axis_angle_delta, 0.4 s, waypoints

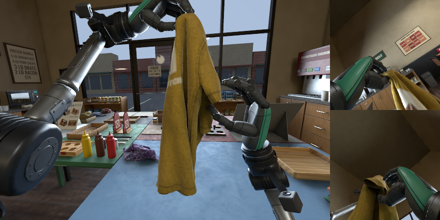R 525 -65 396, 6 85 52, -5 -52 85, 47, tips 15 17 124, 21 78 125, 4 79 125, -12 79 121, -28 81 109. L 562 7 558, -10 -84 -53, 5 53 -85, 0, tips 18 -45 121, 21 -61 125, 4 -59 124, -12 -56 122, -27 -57 109. Base. Head 8 -4. Camera 217 12 432, 97 14 -19, 13 -99 -4

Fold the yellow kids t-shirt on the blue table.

right position: 0.1 0.5 1.6; rotation: 0.25 0.73 -0.63 0.1; gripper: 4.1; thumb: -0.1 0.1 0.0; index: 0.0 -0.2 0.1; middle: 0.0 -0.3 0.0; ring: 0.0 -0.2 0.0; little: 0.0 -0.2 0.0
left position: 0.0 0.0 0.0; gripper: 0.0; thumb: -0.1 -1.0 -0.5; index: -0.1 1.0 -0.4; middle: 0.1 0.3 -0.1; ring: 0.0 0.0 0.0; little: 0.0 0.0 0.0
base: 0.0 0.0 0.0
